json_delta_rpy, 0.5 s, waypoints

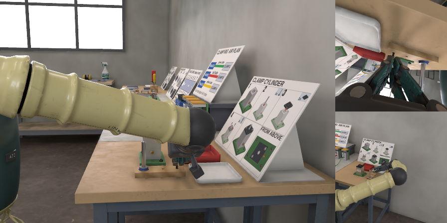R 771 -129 62, -18 84 -52, -98 -21 0, 5. Camera 810 -923 315, -9 98 -16, 100 9 1

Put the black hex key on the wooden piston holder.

{"arm": {"position": {"x": 0.5, "y": 1.4, "z": -1.3}, "rotation": {"roll": -0.1, "pitch": 0.0, "yaw": 0.0}, "grip": 0.29}}
